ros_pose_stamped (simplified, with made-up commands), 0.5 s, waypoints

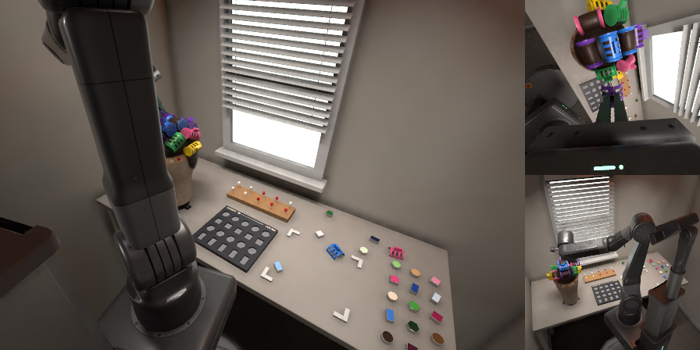R 374 179 416, 37 -27 -89, 80 -39 45, 6. Base. Camera -203 -259 672, 81 19 -56, 26 -96 6
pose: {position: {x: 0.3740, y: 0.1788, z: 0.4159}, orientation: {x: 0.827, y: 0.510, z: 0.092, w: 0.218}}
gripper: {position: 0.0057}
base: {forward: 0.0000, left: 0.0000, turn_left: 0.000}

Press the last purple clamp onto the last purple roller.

pose: {position: {x: 0.3699, y: 0.2528, z: 0.3690}, orientation: {x: 0.753, y: 0.586, z: 0.182, w: 0.239}}
gripper: {position: 0.0000}
base: {forward: -0.0001, left: -0.0001, turn_left: 0.000}
